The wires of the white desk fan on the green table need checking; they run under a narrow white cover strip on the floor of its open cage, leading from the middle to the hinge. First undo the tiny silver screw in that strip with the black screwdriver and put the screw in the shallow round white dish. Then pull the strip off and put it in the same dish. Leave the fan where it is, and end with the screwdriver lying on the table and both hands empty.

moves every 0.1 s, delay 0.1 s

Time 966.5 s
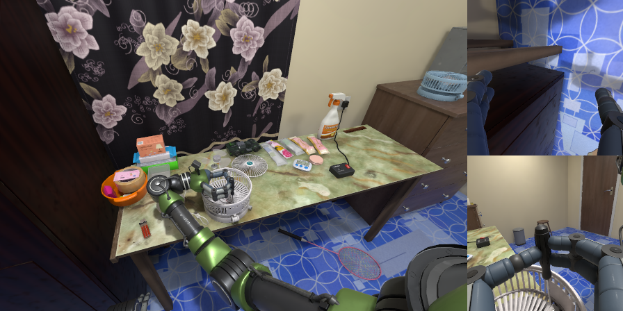C537 R500616363595493471471498404007t500488628i512512630m488511631e502636303 L421729304487586548523550417126t500575645i512426647m488426647e448662209

hold
hold
hold
R501500499
R501501499
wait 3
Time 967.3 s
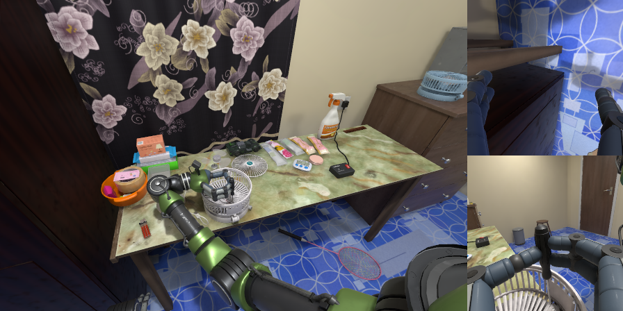C537 R500617363595493471470498404007t500488628i512512630m488511631e502636303 L421729304487586548523550417126t500575645i512426647m488426647e448662209

R501496500
R501491500t500509497m500488492
R501482499t500508498i500487489m500489493
R501472499t500507498m500490493
R504457500500500501500i500488491m500491494
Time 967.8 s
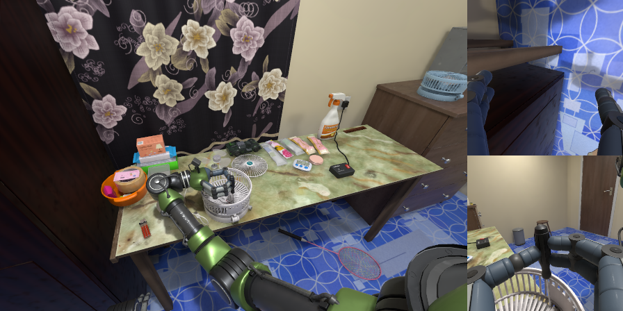C537 R500613363595493471470498404008t500486630i512511630m488511631e502635303 L421729304487586548523550417126t500575645i512426647m488426647e448662209

R509447503499500503500i500489491
R523452509495500512500t500508496m500492495
R537466514492500522500i500490492
R548482519491497529500
